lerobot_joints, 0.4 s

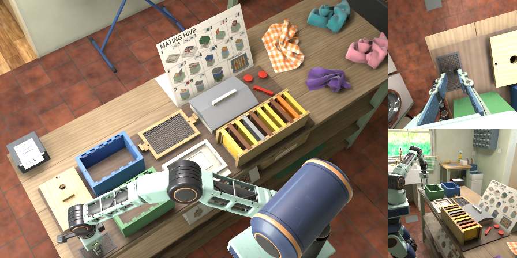R joints -48 57 17 68 -16 57 -24, 370 528 909, 0 0 -100, 100 1 0, 32. Torso joints 405. Base. Camera -152 502 2403, 42 -30 -86, -56 -83 2
{"j1.pos": -48.1, "j2.pos": 56.7, "j3.pos": 16.5, "j4.pos": 68.1, "j5.pos": -16.4, "j6.pos": 57.1, "j7.pos": -24.1, "grip.pos": 23, "t1.pos": 404.8, "forward.pos": 0.0, "left.pos": 0.0, "turn_left.pos": 0.0}

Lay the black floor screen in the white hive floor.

{"j1.pos": -48.2, "j2.pos": 57.7, "j3.pos": 16.3, "j4.pos": 68.2, "j5.pos": -16.6, "j6.pos": 56.1, "j7.pos": -24.0, "grip.pos": 23, "t1.pos": 404.8, "forward.pos": 0.0, "left.pos": 0.0, "turn_left.pos": 0.0}
